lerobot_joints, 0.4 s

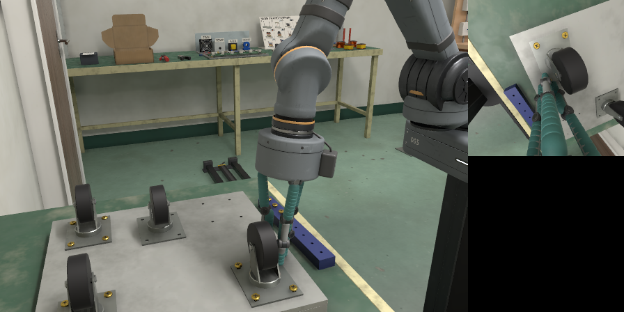R joints -24 17 26 129 3 20 -120, 531 120 827, 13 6 -99, 89 42 15, 19. Torso joints 695. Base. Camera 754 651 1215, -26 -90 -36, -96 29 -2
{"j1.pos": -24.1, "j2.pos": 16.5, "j3.pos": 26.2, "j4.pos": 128.5, "j5.pos": 2.9, "j6.pos": 20.0, "j7.pos": -120.2, "grip.pos": 15, "t1.pos": 695.1, "forward.pos": 0.0, "left.pos": 0.0, "turn_left.pos": 0.0}

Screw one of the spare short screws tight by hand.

{"j1.pos": -18.2, "j2.pos": 11.6, "j3.pos": 26.9, "j4.pos": 127.1, "j5.pos": 11.5, "j6.pos": 23.4, "j7.pos": -152.7, "grip.pos": 0, "t1.pos": 694.9, "forward.pos": 0.0, "left.pos": 0.1, "turn_left.pos": 0.0}
